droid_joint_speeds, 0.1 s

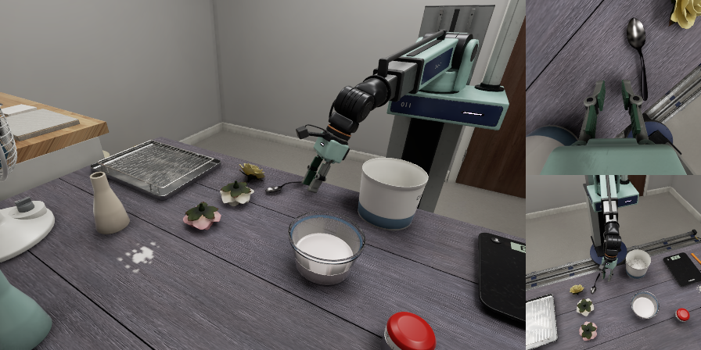R joints 13 83 79 36 -13 -61 33, 675 -197 35, 31 -28 -91, -67 -74 0, 28. Torso joints 624. Camera 1318 62 442, -74 -47 -49, -54 84 -1

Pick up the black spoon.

[0.26, 0.11, -0.004, -0.003, 0.27, 0.00, -0.68, 0.63, 0.000]
